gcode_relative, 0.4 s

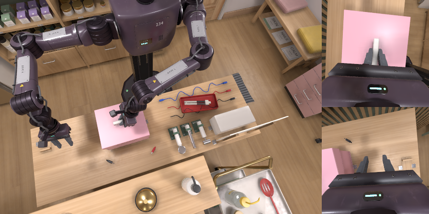R 449 -556 175, 40 -6 -91, -15 -99 0, 42. L 430 -280 155, -3 -46 -88, -100 7 0, 16. Base. Camera 695 -216 1035, -29 16 -94, 37 93 5

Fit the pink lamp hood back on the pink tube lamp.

T2 G91 G1 X-0.4 Y0.1 Z-7.3 A0.1 B0.2 C0.5 S0.4
